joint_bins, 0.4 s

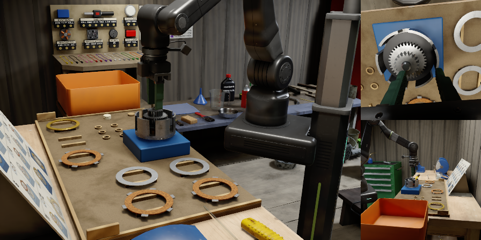R joints -71 29 89 0 62 20, 275 416 1042, 1 0 -100, -77 63 -1, 45. Torso joints 500. Base. Camera -251 1359 1357, 41 -86 -32, -90 -43 2

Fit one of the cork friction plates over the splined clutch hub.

104 158 96 128 130 152 104 128 128 128 128
